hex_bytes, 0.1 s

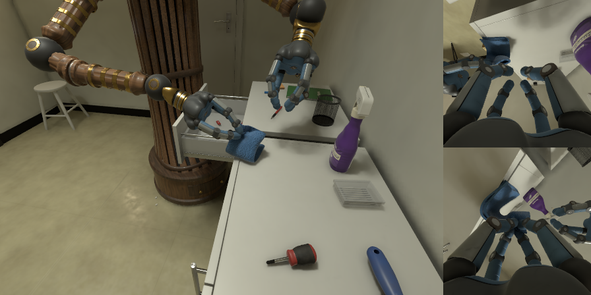R 45 343 557, 87 35 -35, 31 -94 -17, 0, tips 0 -10 178, 8 5 177, -10 10 179, -17 -2 180. L 179 266 586, -30 77 -57, 88 45 16, 28, tips 0 24 179, 24 0 179, 0 -23 179, -24 0 179. Camera 1223, 0 59 81, 100 1 0

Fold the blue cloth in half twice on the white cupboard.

8407EE810815807738FFF800800800800800800800800800800800800800800800800800800DB2800800800800800800800800800800800800
